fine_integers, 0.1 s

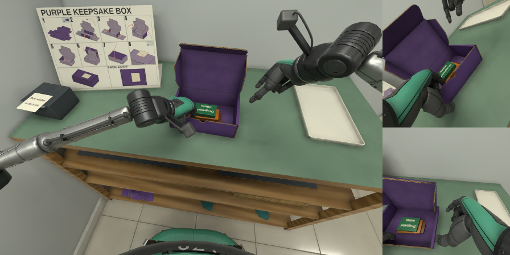R 493 -163 162, 8 47 -88, 91 -40 -13, 43, tips 15 7 125, 15 87 125, 6 43 75, -10 40 66, -22 39 60. L 459 36 46, 14 -8 -99, -84 52 -15, 25, tips 15 -19 124, 16 -75 126, 6 -43 73, -10 -40 66, -22 -39 60. Base. Head 3 47. Camera 116 4 471, 61 3 -79, 5 -100 0
49307,-16284,16228,-23116,-14553,-4648,4335,1466,683,12477,1515,8734,12534,611,4303,7467,-981,4020,6627,-2153,3908,6004,45859,3629,4554,-14854,26673,-2017,2498,1502,-1896,12420,1553,-7507,12555,620,-4281,7336,-976,-4016,6603,-2153,-3929,5960,0,0,0,498,8216

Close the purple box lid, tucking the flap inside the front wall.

50210,-18157,17446,-22278,-17201,-2616,4290,1474,700,12427,1511,8710,12533,606,4325,7554,-985,4025,6671,-2131,3923,5936,45707,3698,3100,-15002,26851,-1799,2566,1517,-1883,12408,1544,-7494,12554,563,-4458,8255,-985,-4003,6523,-2137,-3864,5905,-5,3,0,524,8215
